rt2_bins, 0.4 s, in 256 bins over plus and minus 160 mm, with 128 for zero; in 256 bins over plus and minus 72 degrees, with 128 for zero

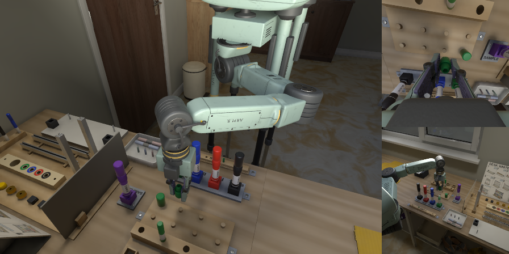R 731 106 836, 0 0 -100, 33 -94 0, 23. Base. Camera 1020 357 1355, -64 -46 -62, -57 82 -2

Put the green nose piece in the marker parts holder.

0 133 132 84 128 128 118 254 128 128 128
